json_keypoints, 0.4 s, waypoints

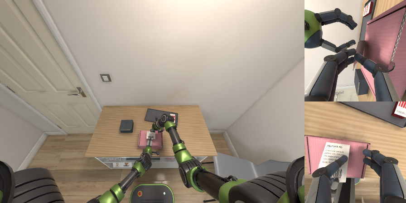R 559 -49 141, 17 -2 -98, 19 -98 6, 36, tips 0 -27 145, 12 26 147, -12 26 147. L 487 7 136, 97 -18 -18, -18 1 -98, 0, tips 0 6 143, 12 -6 146, -12 -6 146. Base. Camera 112 -1 1032, 67 -1 -75, -1 -100 0
{"right": {"points": [538.3, -46.5, 259.0, 553.7, -21.9, 139.3, 564.2, -76.8, 142.4], "thumb": [0.0, -26.9, 145.1], "index": [11.5, 26.2, 146.8], "middle": [-11.5, 26.0, 146.8]}, "left": {"points": [371.3, 28.5, 158.0, 485.5, 6.6, 126.5, 489.1, 6.4, 146.2], "thumb": [0.0, 5.7, 143.5], "index": [11.5, -6.0, 146.3], "middle": [-11.5, -6.5, 146.1]}, "base": [0.0, 0.0, 0.000]}

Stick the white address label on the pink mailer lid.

{"right": {"points": [533.7, -24.5, 249.9, 549.2, 0.3, 130.2, 559.8, -54.7, 133.3], "thumb": [0.0, -27.0, 145.1], "index": [11.5, 25.7, 146.8], "middle": [-11.5, 26.1, 146.8]}, "left": {"points": [369.9, 29.0, 157.8, 480.3, 7.1, 115.0, 485.8, 6.9, 134.2], "thumb": [0.0, -4.5, 139.1], "index": [11.5, 7.5, 139.5], "middle": [-11.5, 5.8, 140.2]}, "base": [0.0, -0.1, 0.000]}
